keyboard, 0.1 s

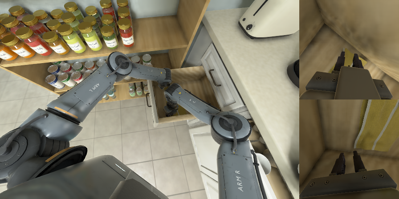R 153 766 170, 4 97 -25, 89 8 45, 28. L 126 767 431, 12 92 38, 76 -33 56, 28. Base. Head 31 69. Camera 1289, 0 93 36, 100 0 0

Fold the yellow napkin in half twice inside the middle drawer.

-
